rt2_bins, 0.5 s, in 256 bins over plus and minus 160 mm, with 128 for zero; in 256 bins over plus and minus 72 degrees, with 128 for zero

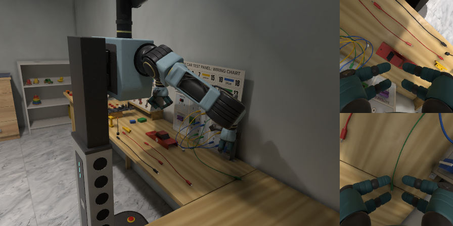R 404 -309 100, -2 3 -100, 87 49 0, 18, tips 19 -17 109, 19 17 109, -19 18 109, -19 -17 109. L 306 94 217, 0 0 -100, -57 82 0, 19, tips 19 18 109, 19 -17 109, -19 -17 109, -19 17 109. Base. Camera -366 -887 593, 57 76 -31, 81 -59 5

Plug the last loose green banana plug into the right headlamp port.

0 132 109 86 128 128 118 213 128 128 128 128 128 128 128 128 128 128 128 128 128 128 128 128 128 128 213 128 128 128 128 128 128 128 128 128 128 128 128 128 128 128
